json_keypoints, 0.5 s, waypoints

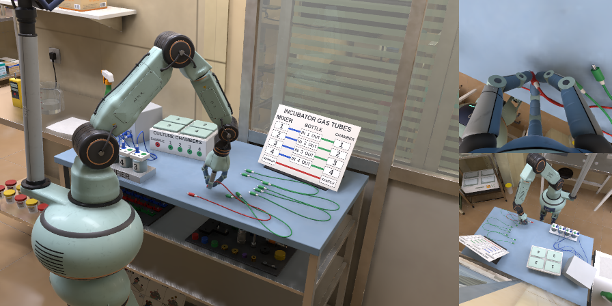R 391 -175 44, 4 26 -97, -17 -95 -26, 8, tips 0 -15 145, 9 4 146, -11 5 146. Base. Camera -963 -969 897, 80 43 -42, 49 -87 5
{"arm": {"points": [386.1, -205.6, 159.5, 393.9, -161.1, 47.4, 389.0, -188.2, 40.0], "thumb": [0.0, -14.9, 145.2], "index": [9.0, 3.8, 146.1], "middle": [-10.8, 5.3, 146.1]}, "base": [0.0, 0.0, 0.000]}

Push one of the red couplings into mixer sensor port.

{"arm": {"points": [386.6, -204.2, 161.4, 394.1, -161.9, 48.8, 389.9, -184.7, 42.5], "thumb": [0.0, -0.9, 138.0], "index": [-14.7, -5.6, 129.9], "middle": [12.8, -6.1, 130.1]}}
